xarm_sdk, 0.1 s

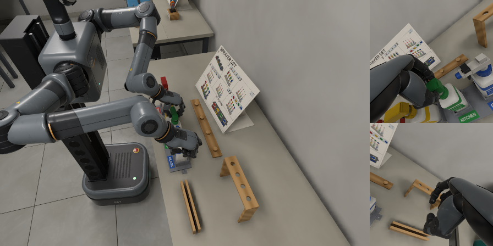R 471 -469 1085, -1 0 -100, 100 -1 -1, 11, tips 17 27 107, 26 65 109, 6 44 74, -13 40 67. L 449 -192 974, 1 0 -100, -98 -20 -1, 20, tips 17 -28 123, 25 -64 124, 6 -64 124, -14 -43 57. Base. Camera 432 -877 1720, 6 64 -76, 100 -9 0
right.set_servo_cartesian([471.3, -468.8, 1084.8, -179.5, 0.2, 89.6])
right.set_gripper_position(96)
right.move_thumb(17.1, 27.1, 107.1)
right.move_index(25.6, 65.0, 108.8)
right.move_middle(5.6, 43.9, 74.3)
right.move_ring(-13.1, 40.1, 66.5)
left.set_servo_cartesian([449.3, -192.1, 973.5, -179.5, 0.1, -78.5])
left.set_gripper_position(173)
left.move_thumb(16.6, -28.4, 122.9)
left.move_index(25.1, -64.4, 124.2)
left.move_middle(5.6, -64.4, 123.8)
left.move_ring(-13.6, -43.1, 56.6)
base.move(0.0, 0.0, 0.0)

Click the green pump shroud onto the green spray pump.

right.set_servo_cartesian([471.2, -468.7, 1084.7, -179.5, 0.2, 89.6])
right.set_gripper_position(100)
right.move_thumb(17.0, 27.1, 107.1)
right.move_index(25.0, 65.1, 108.7)
right.move_middle(5.6, 44.3, 74.1)
right.move_ring(-13.2, 40.1, 66.6)
left.set_servo_cartesian([449.4, -191.8, 973.0, -179.5, 0.1, -79.0])
left.set_gripper_position(44)
left.move_thumb(20.1, -55.3, 113.0)
left.move_index(24.2, -50.4, 119.4)
left.move_middle(5.6, -51.5, 118.3)
left.move_ring(-13.5, -43.2, 56.6)
